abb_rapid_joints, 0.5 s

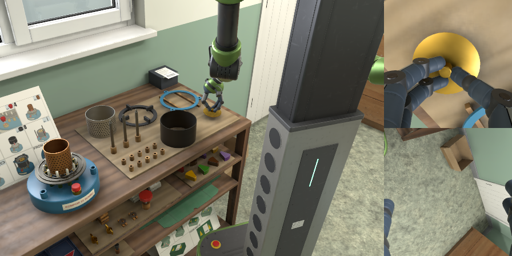R joints -2 -52 139 0 -94 -1, 213 -217 226, 54 3 -84, 84 5 55, 126, tips 0 -75 146, 12 74 147, -12 74 147. L joints -30 13 61 -37 -90 -64, 471 68 53, 0 0 -100, 18 98 0, 3, tips 0 11 145, 12 -12 147, -12 -6 146. Torso joints 806. Base. Camera -818 644 909, 77 -29 -57, -33 -94 3
T_ROB_R: MoveAbsJ [-1.7,-51.8,139.0,-0.3,-94.0,-1.4], vmax, fine, tool0;
T_ROB_R: g_MoveTo 126.1;
T_ROB_R: Set_thumb [0.0,-74.9,145.6];
T_ROB_R: Set_index [11.5,73.7,146.7];
T_ROB_R: Set_middle [-11.5,73.7,146.7];
T_ROB_L: MoveAbsJ [-30.4,12.8,60.5,-37.1,-89.5,-64.2], vmax, fine, tool0;
T_ROB_L: g_MoveTo 2.5;
T_ROB_L: Set_thumb [0.0,10.7,145.0];
T_ROB_L: Set_index [11.5,-11.7,147.2];
T_ROB_L: Set_middle [-11.5,-6.0,145.6];
Set_torso [806.2];
Set_base [0.0,0.0,0.0];

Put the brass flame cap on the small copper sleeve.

T_ROB_R: MoveAbsJ [-1.6,-51.8,138.9,-0.3,-94.0,-1.5], vmax, fine, tool0;
T_ROB_R: Set_index [11.5,73.6,146.8];
T_ROB_R: Set_middle [-11.5,73.6,146.8];
T_ROB_L: MoveAbsJ [-21.4,-2.5,93.3,-39.6,-97.7,-82.1], vmax, fine, tool0;
T_ROB_L: g_MoveTo 0.0;
T_ROB_L: Set_thumb [0.0,-1.1,139.8];
T_ROB_L: Set_index [11.5,1.3,142.2];
T_ROB_L: Set_middle [-11.5,-0.5,143.3];
Set_base [-0.1,0.0,0.0];
